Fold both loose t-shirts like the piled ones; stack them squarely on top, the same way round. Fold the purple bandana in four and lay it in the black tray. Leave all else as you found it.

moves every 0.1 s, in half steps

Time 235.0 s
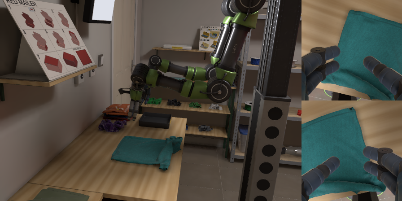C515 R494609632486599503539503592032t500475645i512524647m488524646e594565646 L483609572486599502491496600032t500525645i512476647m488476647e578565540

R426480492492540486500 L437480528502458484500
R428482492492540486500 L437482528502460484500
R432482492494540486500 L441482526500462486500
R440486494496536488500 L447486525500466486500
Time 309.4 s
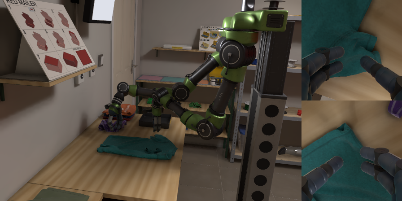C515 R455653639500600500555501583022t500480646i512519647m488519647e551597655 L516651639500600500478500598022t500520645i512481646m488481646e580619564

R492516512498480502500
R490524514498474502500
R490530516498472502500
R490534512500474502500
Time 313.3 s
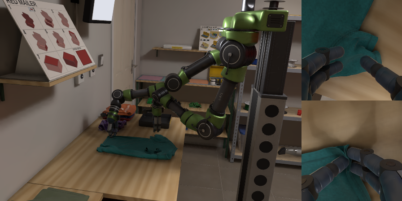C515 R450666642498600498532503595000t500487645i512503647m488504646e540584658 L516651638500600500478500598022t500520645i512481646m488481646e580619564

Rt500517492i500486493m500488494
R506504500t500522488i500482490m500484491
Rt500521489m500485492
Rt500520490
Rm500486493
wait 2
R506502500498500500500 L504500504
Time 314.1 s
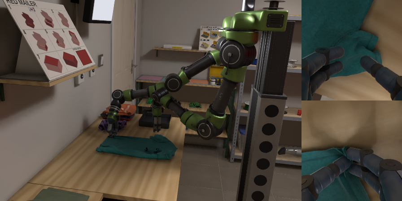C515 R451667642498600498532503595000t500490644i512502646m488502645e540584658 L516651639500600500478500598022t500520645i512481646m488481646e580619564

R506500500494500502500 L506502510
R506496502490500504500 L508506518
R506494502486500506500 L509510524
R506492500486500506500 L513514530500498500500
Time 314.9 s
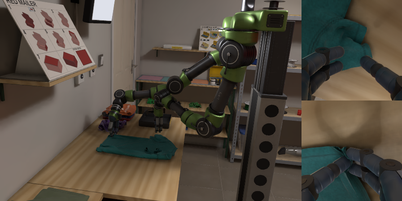C515 R451665643494599486532515594000t500490644i512502646m488502645e543588661 L519656647500600500477500597022t500520645i512481646m488481646e580618567

R504496500494500504500 L515528532500496500500
L515528528
R504496498496500502500 L513528522500496500500
L510524516
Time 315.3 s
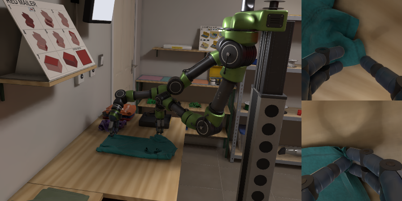C515 R451665643492598484532518593000t500490644i512502646m488502645e544589662 L521660651500600499475501597022t500520645i512481646m488481646e580618569

R502498498496500500500 L508518510
L504510506502498502500
R502498500
hold
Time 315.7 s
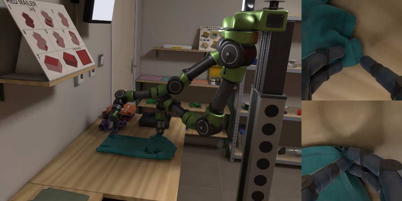C515 R451665643492598482532519593000t500490644i512502646m488502645e544589662 L522662653500600500474500597022t500520645i512481646m488481646e580618569

L502500498500500500500
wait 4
L502498500
L502498502
hold
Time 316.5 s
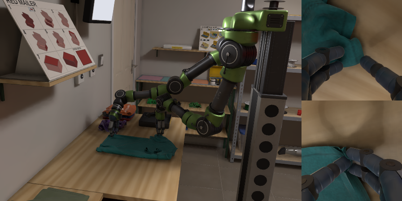C515 R451665643492598482532519593000t500490644i512502646m488502645e544589662 L522662653500600500474500597022t500520645i512481646m488481646e580618569

hold
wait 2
L502506500
L502514500
L502520500
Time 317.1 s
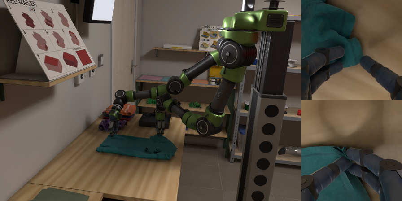C515 R451665643492598482532519593000t500490644i512502646m488502645e544589662 L522663653500600500474500597022t500520645i512481646m488481646e580617569

L502520500
L502514500
hold
hold
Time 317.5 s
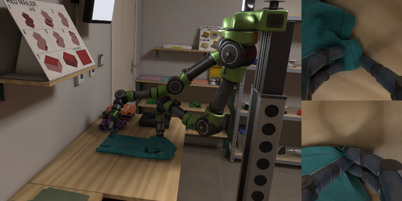C515 R451665643492598482532519593000t500490644i512501646m488502645e544589662 L522666653500600500474500597022t500520645i512482646m488481646e580617569

hold
L502500498
hold
Li500500501
hold
hold
L502502500
L502504500
Li500499500
L502506498
hold
L502504498
Li500499501
Lm500501500
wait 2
Lt500495500i500504501m500505500
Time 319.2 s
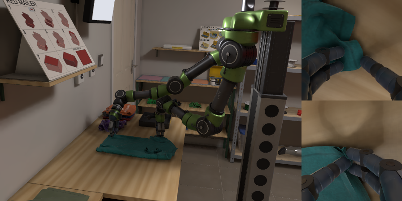C515 R451665643492598482532519593000t500490644i512501646m488502645e544589662 L522666653500600500474500597021t500520645i512482646m488482646e580618569

hold
L502504500t500495500i500504500m500505500
L502506500t500495500i500505500m500505500
Lt500495500m500505500
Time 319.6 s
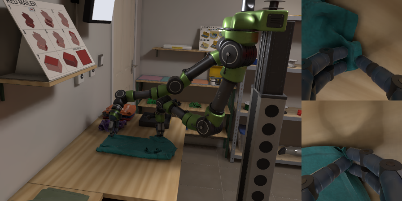C515 R451665643492598482532519593000t500490644i512501646m488502645e544589662 L522666653500600500474500597009t500513646i512487646m488488647e580617569

Lt500495500i500504501m500505500
Lt500495500i500503501m500505500
Lt500495500i500503501m500505500
L502504498t500495500i500504501m500505500
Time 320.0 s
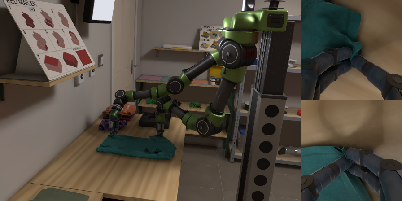C515 R451665643492598482532519593000t500490644i512501646m488502645e544589662 L522666653500600500474500597000t500508646i512492646m488492647e580617569

Lt500495500i500504501m500506500
Lt500494500i500504501m500506500
Lt500497499i500501500m500502499
Lt500488495i500508497m500509496
L502506500t500480489i500515493m500516492
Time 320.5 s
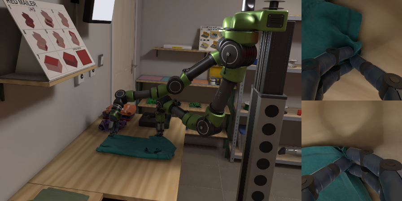C515 R451665643492598482532519593000t500490644i512501646m488502645e544589662 L522666653500600500474500597000t500506647i512493647m488495647e580618569

Lt500475485i500520491m500520490
hold
hold
Lm500515492
hold
hold
L502504498
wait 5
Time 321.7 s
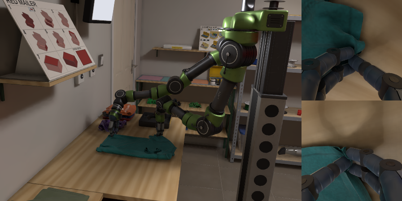C515 R451665643492598482532519593000t500490644i512501646m488502645e544589662 L522666653500600500474500597000t500504646i512494646m488500646e580618569

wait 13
R502496498 L502496496502498498500
R502494498502500500500 L502488492504498498500
R502490498504500500500 L500476486506498498500
R500486496506500500500 L499464480508500498500
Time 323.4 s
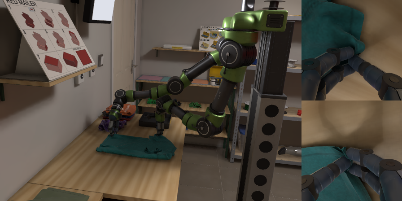C515 R451664643492598483532518593000t500490644i512501646m488502645e544589662 L522664652501600502473498596000t500504646i512494647m488500646e581618568

R500482494508500500500 L499456474510500498500
R500480492510500500500 L499450468510500498500
R500478490510500502500 L497446462512500498500
R500478488512502502500 L495448456510500498500
